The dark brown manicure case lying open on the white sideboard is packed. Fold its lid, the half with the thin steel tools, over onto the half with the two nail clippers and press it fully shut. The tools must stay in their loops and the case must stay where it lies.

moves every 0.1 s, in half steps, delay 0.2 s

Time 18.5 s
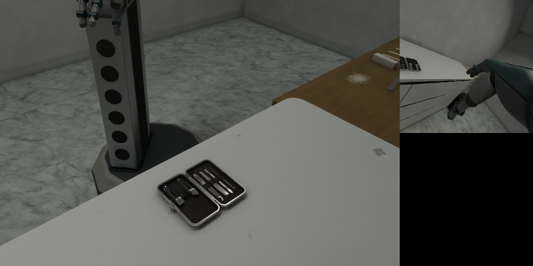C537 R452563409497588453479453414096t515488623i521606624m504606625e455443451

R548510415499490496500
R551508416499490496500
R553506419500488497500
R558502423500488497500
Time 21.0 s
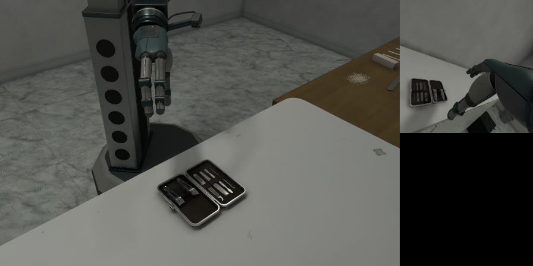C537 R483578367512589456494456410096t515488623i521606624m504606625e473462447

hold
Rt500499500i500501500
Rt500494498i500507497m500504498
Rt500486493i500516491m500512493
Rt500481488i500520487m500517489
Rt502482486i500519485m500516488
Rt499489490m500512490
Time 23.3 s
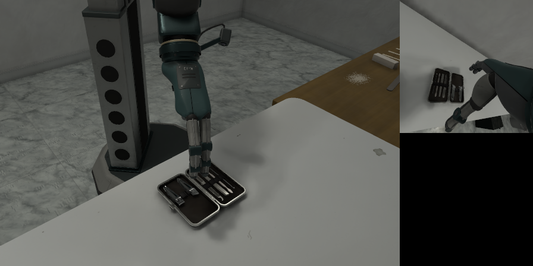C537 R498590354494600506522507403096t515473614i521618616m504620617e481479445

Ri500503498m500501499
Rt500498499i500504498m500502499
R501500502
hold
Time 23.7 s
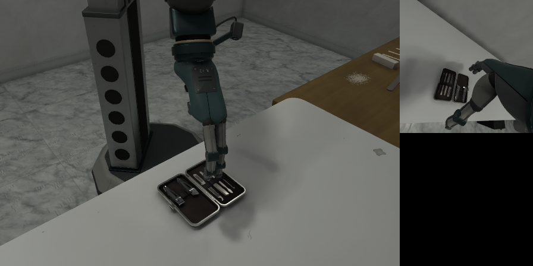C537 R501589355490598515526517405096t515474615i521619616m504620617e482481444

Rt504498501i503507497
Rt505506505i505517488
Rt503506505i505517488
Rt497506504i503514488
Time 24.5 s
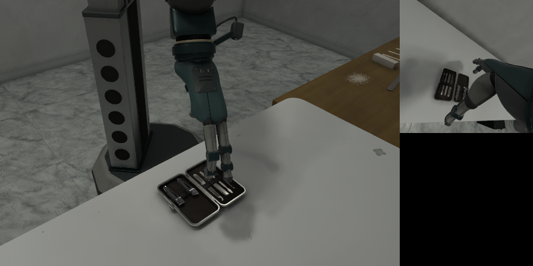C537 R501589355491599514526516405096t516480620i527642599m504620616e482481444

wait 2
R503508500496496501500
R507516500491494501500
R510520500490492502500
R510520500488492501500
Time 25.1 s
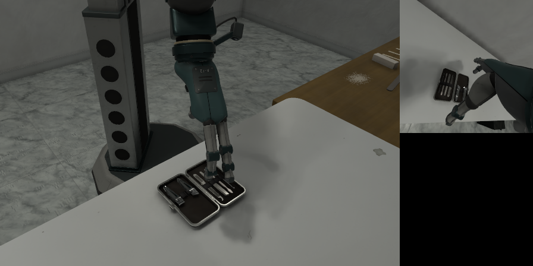C537 R501590355490599512528514405096t515480620i526644597m504620616e483481445

R508522501488494501500
R508522501488494501500
R510522500488494501500
R510524503490494502500
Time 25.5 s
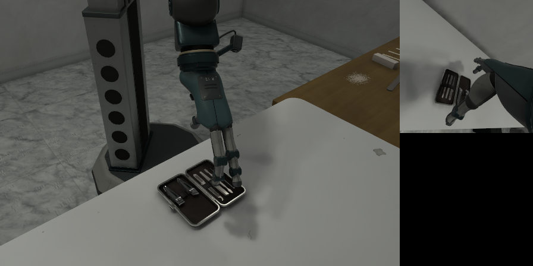C537 R503594355489599504532508405096t515480620i526644597m504620616e483482445

R510526503490494502500
R510528503490494502500
R510532503490494502500
R507536503491494501500
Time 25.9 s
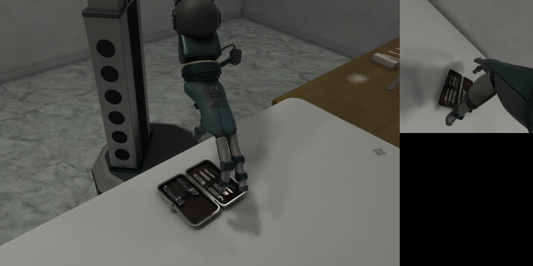C537 R505600355488599496536501407096t515480620i526644597m504620616e485485445

R506536501493496500500
R506536501496498501500
R512524489
R520510479500498500500
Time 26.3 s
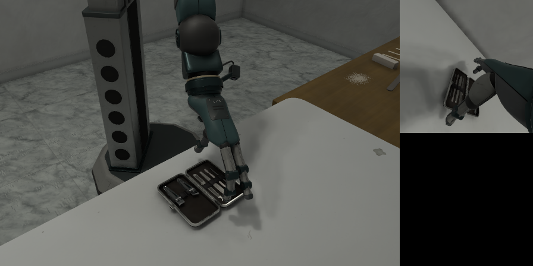C537 R506608355487598489540495409096t515480620i527644597m504620616e486494445

R520502476500498500500
R518500480
R516500484500498500500t501500500
R514498488
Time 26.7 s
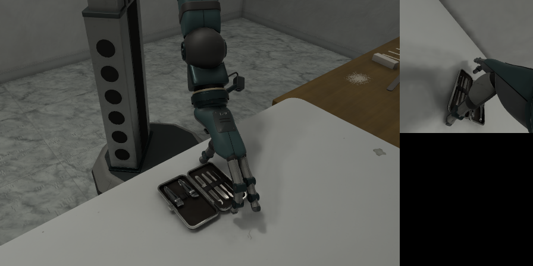C537 R510610351487598488541495409096t515480620i526644597m504620616e487501446

R510500493
hold
Rt499500500
hold
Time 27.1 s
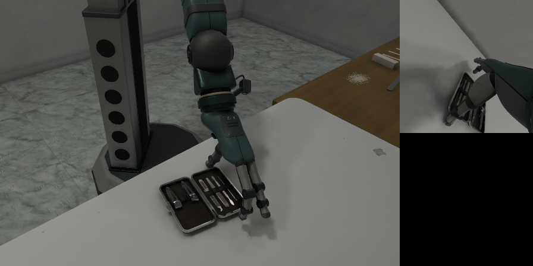C537 R512610349487599488542495410096t516479620i526644597m504620616e487505447

R498498501498498501500
R497488502496494505500
R496478505494488509500
R493478507493482515500
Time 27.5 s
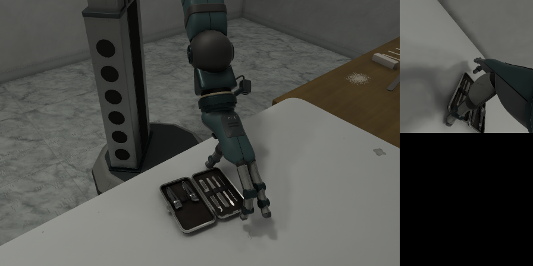C537 R512609349486598487544494410096t515479620i526644597m504620616e487503446

R494484509492476520500
R495492506492474523500
R495496506490474521500
R495498506490474521500
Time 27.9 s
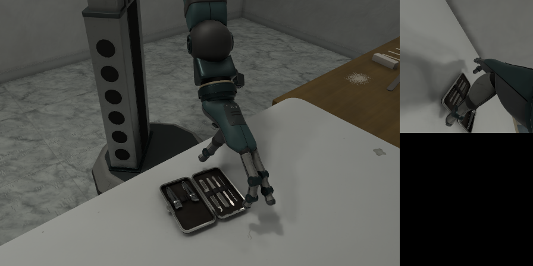C537 R510606350476594478559496419096t515479620i526644597m504620616e488496446

R496498505490474521500
R496500505490474521500
R498502504490476521500
R497504502490476521500
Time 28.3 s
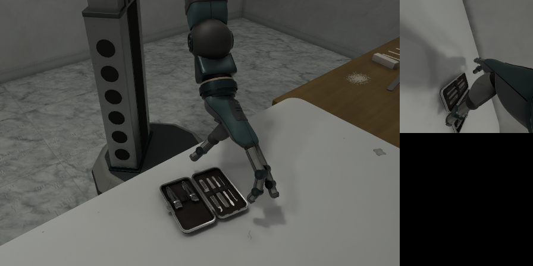C537 R509605350467589467572500430096t515479620i526644597m504620616e488494445

R497506502492476523500
R497508502491480519500
R500510503494486512500
R500508503497492507500
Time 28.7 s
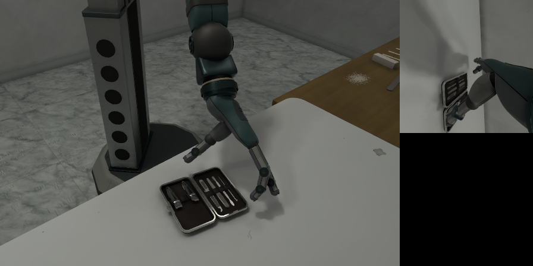C537 R508606350461580455582509444096t515479620i526644597m504620616e489494446

R500502500
R500500500500500500500
hold
R500500500i500501498
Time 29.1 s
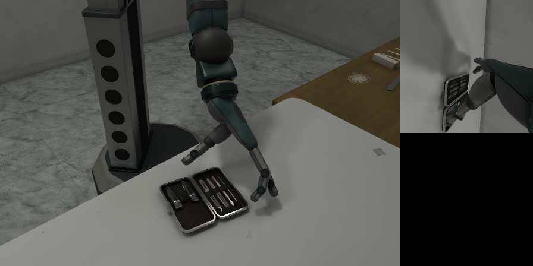C537 R508607351459577451585511448096t515479620i526644597m504620616e489495446

R498500497502502499500
R497502495503504498500i500501499
R497506495505506497500i500499501
R497506495505506497500
R497510495505506497500i500500499
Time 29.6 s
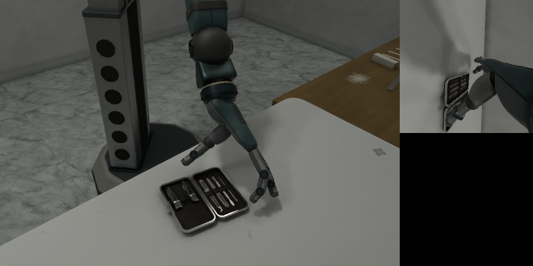C537 R508607350459578453584511446096t515479620i527645595m504620616e489496446

R498514497505504497500i500500499
R498516497503504498500i501500500
R499516498i500499502
R500512500
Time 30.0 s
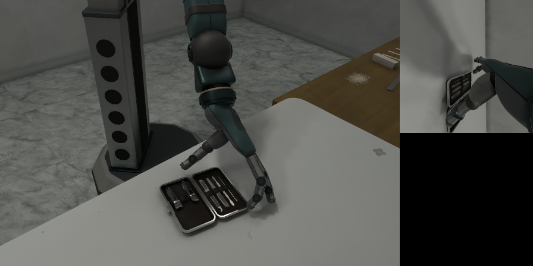C537 R507610349460581458582511444096t515479620i527643596m504620616e488501446

R500508500i500500501
Ri500500499
Ri500501498
Ri500501498
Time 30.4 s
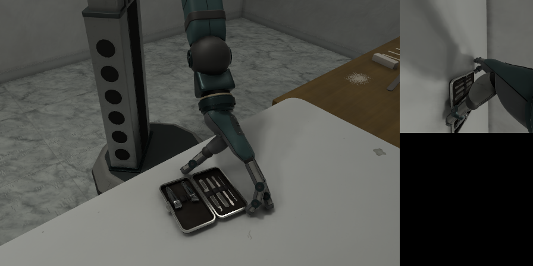C537 R507612349460581458582511443096t515479620i527644597m503620616e488503446

Ri500501498
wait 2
Rt498505502i500501498
Rt496509503
Rt495509503i501501498
Rt495509502i502501498
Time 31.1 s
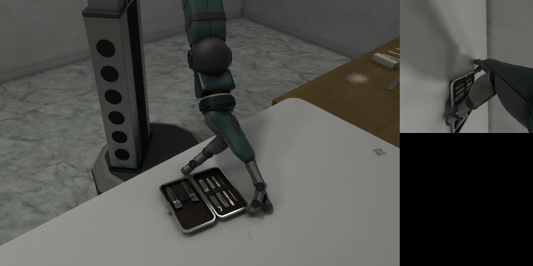C537 R507612349460581458581510443096t514482621i526641600m503620616e488503446

Rt496509502
Rt498509502
Rt501507502i502501498
Rt501505501m501498501
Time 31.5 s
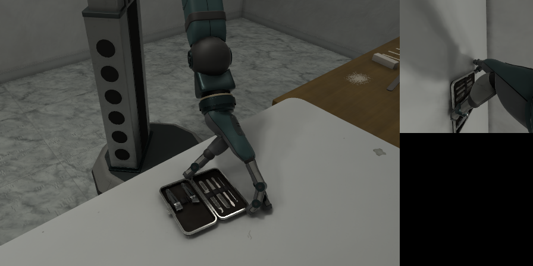C537 R508612349460581458581510443096t509490623i526640601m503621616e488503446

Rm500497501
hold
Rt498505501
Rt497505501
Rt502497499m501500500
Rt502491497m501500500
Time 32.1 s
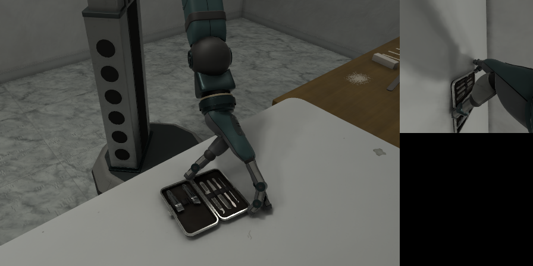C537 R508612349460581458581510443096t508492623i526640601m503622616e488503446

Rm500499500
Rt501492497m499500500
Rt502497499
hold
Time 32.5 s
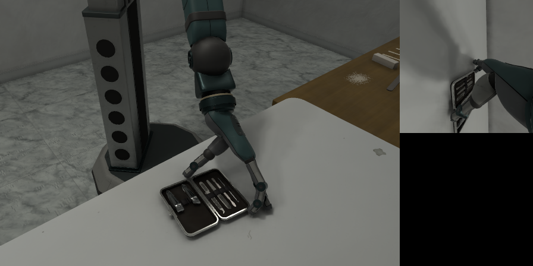C537 R508612349460581458581510443096t509485620i526640601m504622615e488503446

hold
Rt501501501i503501498
Rt501501501
Rt502501501
Rt504501500
Rt505501500
hold
Rt501499500
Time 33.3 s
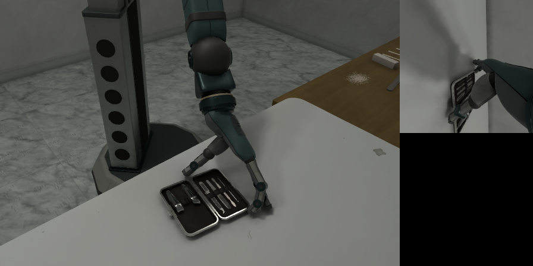C537 R508612349460581458581510443096t514484621i527640602m503623615e488503446

R494498499500498503500t501499500
R494496499496494505500
R494496499495494506500t501500500
R494498499496494505500t501500500i500502498
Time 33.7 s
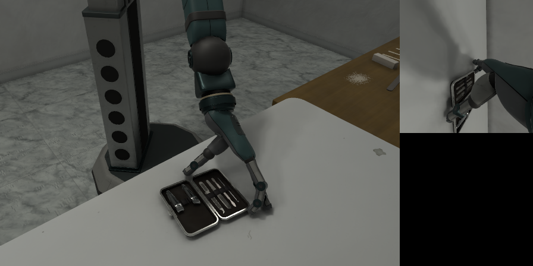C537 R507612349460580456582511444096t517483621i528639602m503623615e488502446

R494500499498496504500i499502498
Ri498502497
Rt501500500i498502497
Ri499501498
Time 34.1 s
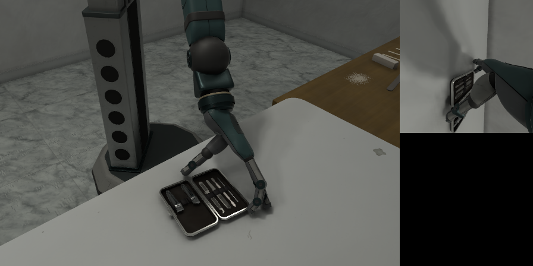C537 R507611349459578453583512446096t517483621i527641601m503623615e488502446

Ri501502498
Rt501500500i501502498
hold
Ri501500500
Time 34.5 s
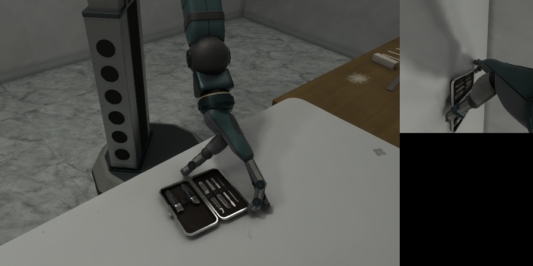C537 R507611349459578453583512446096t518483620i526641600m503623615e488502446

Rt501500500
hold
hold
Rt501500500i500501498
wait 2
Rt501500500i500502498
R497500500i500502498
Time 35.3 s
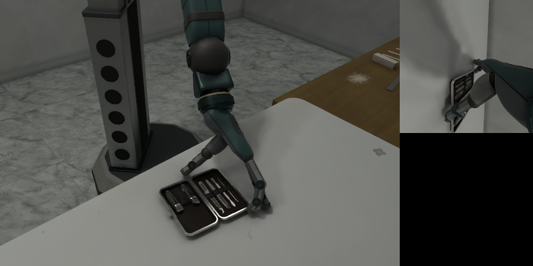C537 R507611349459578453583512446096t520483620i526641601m503623615e488502446

hold
Rt501500500i500501498
R500500500
hold
Rt501500500i500501498
Ri500502498
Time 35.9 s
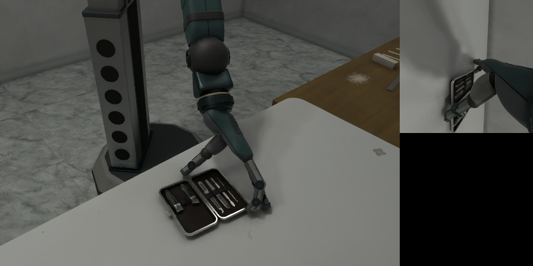C537 R506611348459578453583512446096t521483620i526640602m503623615e488502446

Ri501502498
Rt505499500i502506493
R499492498i501506493
R500486497i500503496
R500482497t500499500
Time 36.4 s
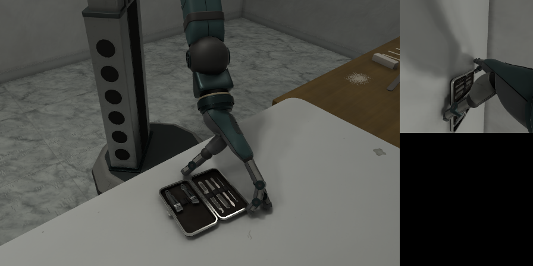C537 R506611348459578453583512446096t525482620i527645596m503623615e488501446

R502484499t495500500
Rt492500501
Rt492501501
hold
